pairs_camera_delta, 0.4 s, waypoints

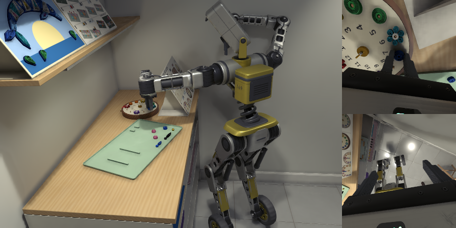R 407 -405 1953, 7 90 44, 90 -25 36, 110. L -134 -43 1874, 7 90 44, 69 27 -67, 23. Base. Camera 823, -7 -90 -44

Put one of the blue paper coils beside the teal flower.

L: position x=+1 y=+6 z=+3 rotation rx=+0.0 ry=+0.0 rz=+0.1 grip=-2 | base forward=+0 left=+0 turn_left=+0.0
